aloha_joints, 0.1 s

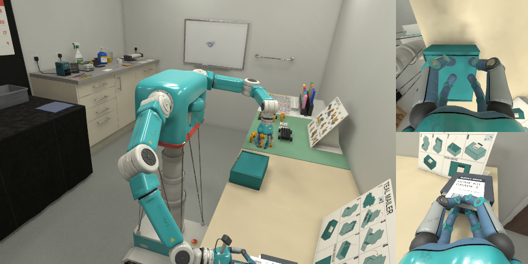R joints 28 79 -74 60 53 48 172, 504 -612 857, 93 31 -20, 8 -71 -69, 0, tips 0 -7 122, 7 0 123, 0 7 123, -7 0 123. L joints 80 34 -74 89 85 -87 -72, 475 96 916, -1 1 -100, 78 63 0, 36, tips 0 25 123, 25 0 123, 0 -25 123, -25 0 123. Torso joints 449. Base. Camera 467 -1151 1511, -25 88 -41, 95 30 5
[1.400, 0.598, -1.291, 1.545, 1.484, -1.515, -1.248, 0.29, 0.000, 0.025, 0.123, 0.025, 0.000, 0.123, 0.000, -0.025, 0.123, -0.025, 0.000, 0.123, 0.487, 1.372, -1.293, 1.048, 0.917, 0.839, 3.004, 0.00, 0.000, -0.007, 0.122, 0.007, 0.000, 0.123, 0.000, 0.007, 0.123, -0.007, 0.000, 0.123, 0.449, 0.000, 0.000, 0.000]

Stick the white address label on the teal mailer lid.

[1.400, 0.600, -1.291, 1.549, 1.483, -1.515, -1.246, 0.29, 0.000, 0.026, 0.123, 0.025, 0.000, 0.123, 0.000, -0.025, 0.123, -0.025, 0.000, 0.123, 0.463, 1.377, -1.271, 1.063, 0.941, 0.864, 2.969, 0.00, 0.000, 0.003, 0.116, -0.010, 0.000, 0.113, 0.000, -0.010, 0.113, 0.009, 0.000, 0.113, 0.449, 0.000, 0.000, 0.000]
